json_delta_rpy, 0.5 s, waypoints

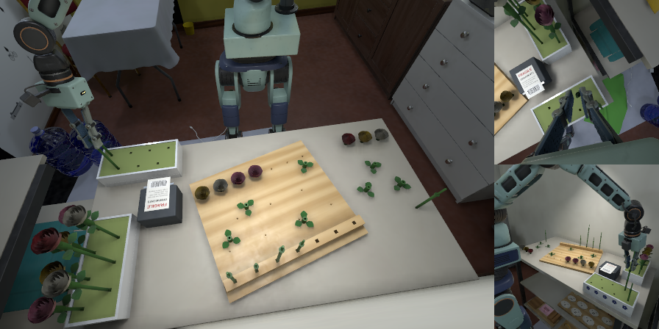R 468 -499 1000, 31 -5 -95, -15 -99 1, 18. Base. Camera 904 -18 1524, -53 -3 -85, 2 100 -5

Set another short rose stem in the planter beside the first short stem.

{"arm": {"position": {"x": 1.7, "y": 3.1, "z": 27.1}, "grip": 0.22}, "base": {"forward": -0.2, "left": -0.1, "turn_left": 0.0}}
